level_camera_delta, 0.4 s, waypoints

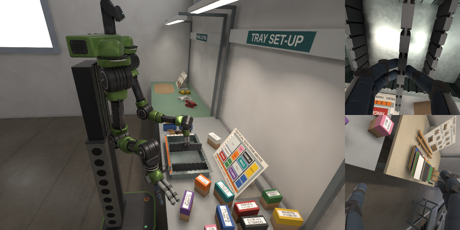R -8 656 484, 49 63 -60, 40 -77 -49, 126, tips 0 -75 146, 12 74 147, -12 74 147. L 125 803 1096, 7 100 -6, -12 7 99, 6, tips 0 11 145, 12 -13 146, -12 -13 147. Base. Camera 1791, 1 45 89, 100 -2 0

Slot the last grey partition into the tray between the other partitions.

R500500500t500500500i500500500m500500500 L498528501502501499494t500475485i500520491m500522490 B500500500
